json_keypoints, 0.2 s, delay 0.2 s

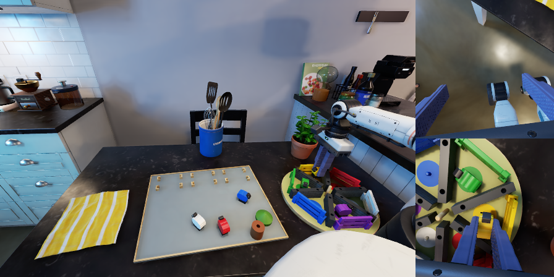R 220 -731 70, 0 0 -100, 76 -65 0, 21. L 396 194 200, 0 0 -100, 0 -100 0, 128. Base. Head -42 31. Camera 137 -61 526, 64 -57 -51, -67 -74 0
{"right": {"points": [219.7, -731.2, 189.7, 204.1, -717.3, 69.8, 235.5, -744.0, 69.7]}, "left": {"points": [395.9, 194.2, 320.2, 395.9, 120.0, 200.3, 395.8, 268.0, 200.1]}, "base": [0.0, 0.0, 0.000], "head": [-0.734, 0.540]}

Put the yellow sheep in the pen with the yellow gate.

{"right": {"points": [220.0, -730.1, 180.2, 212.7, -723.4, 60.2, 228.1, -736.4, 60.2]}, "left": {"points": [395.9, 194.2, 320.2, 395.9, 120.1, 200.3, 395.8, 268.1, 200.1]}}
